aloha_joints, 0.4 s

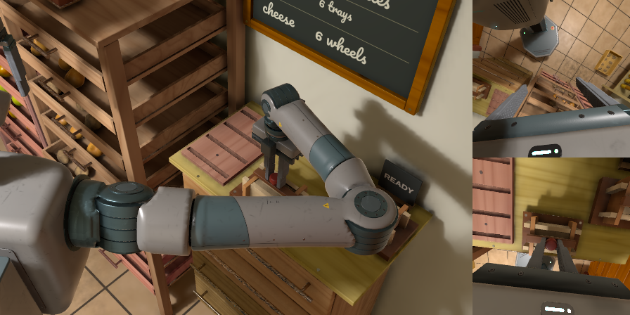R joints 60 86 -59 123 -92 92 74, 421 -496 102, 0 -1 -100, -61 -79 0, 29. L joints -30 147 76 124 143 -83 81, 342 118 408, 0 0 -100, 0 100 0, 128. Torso joints 777. Base. Camera -457 -509 1128, 67 9 -74, 13 -99 0
[-0.523, 2.559, 1.321, 2.172, 2.488, -1.441, 1.408, 1.00, 1.041, 1.508, -1.022, 2.150, -1.597, 1.603, 1.289, 0.22, 0.777, 0.000, 0.000, 0.000]

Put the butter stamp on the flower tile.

[-0.523, 2.559, 1.321, 2.172, 2.488, -1.441, 1.408, 1.00, 1.039, 1.508, -1.023, 2.150, -1.597, 1.601, 1.289, 0.42, 0.777, 0.000, 0.000, 0.000]
